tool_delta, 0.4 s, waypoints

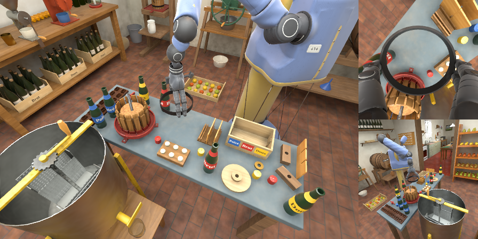R -9 619 675, 0 100 0, 28 -1 -96, 152, tips 0 -98 173, 15 95 175, -15 95 175. Base. Camera 824, 1 75 66, 100 -1 0

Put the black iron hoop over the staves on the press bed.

R414475420500500500500t500519507i500485506m500487505 B500500500
